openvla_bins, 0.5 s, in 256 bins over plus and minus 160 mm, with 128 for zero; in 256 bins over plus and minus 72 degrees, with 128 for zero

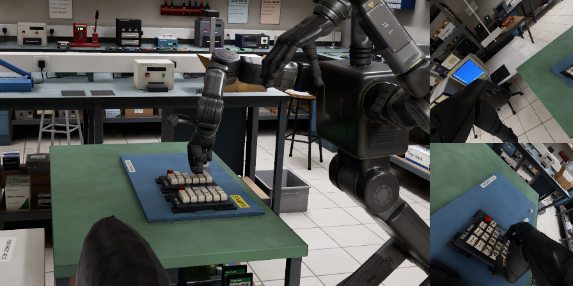R -56 93 1771, 1 99 11, -27 -10 96, 15, tips 17 26 106, 18 68 108, 7 44 68, -10 41 62, -21 39 55. L 160 -128 1230, -4 97 25, 96 -3 27, 96, tips 15 12 123, 21 -106 124, 4 -106 125, -13 -107 122, -28 -104 102. Base. Camera 589, 4 -97 -25

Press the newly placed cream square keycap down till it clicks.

130 143 124 133 128 130 39 128 128 128 128 128 128 128 128 131 128 128 130 128 128 129 128 128 128 128 128 128 255 128 128 128 128 128 128 128 128 128 128 128 128 128 128 128 128 128 128
